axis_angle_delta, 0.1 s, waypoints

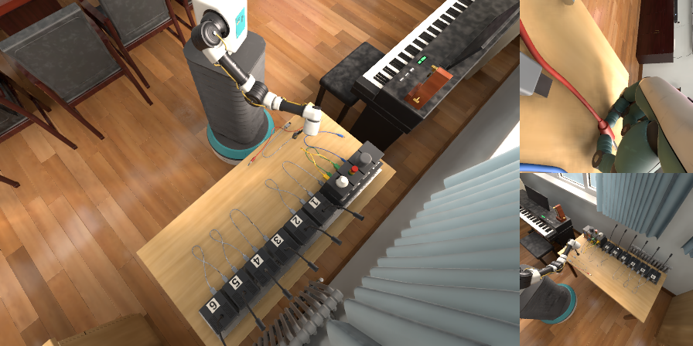R 563 -65 1, 43 42 -80, -71 71 0, 2, tips 18 34 106, 18 58 108, 6 45 63, -10 43 56, -22 42 51. Base. Camera 624 -871 1199, -16 31 -94, 89 45 0

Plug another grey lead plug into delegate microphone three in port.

position: 0.0 0.0 -0.1; rotation: -0.07 0.17 -0.98 0.6; gripper: 0.9; thumb: 0.0 -0.5 0.0; index: -0.1 0.5 0.0; middle: 0.0 0.0 0.1; ring: 0.0 0.0 0.0; little: 0.1 -0.1 0.1
base: 0.0 0.0 0.0
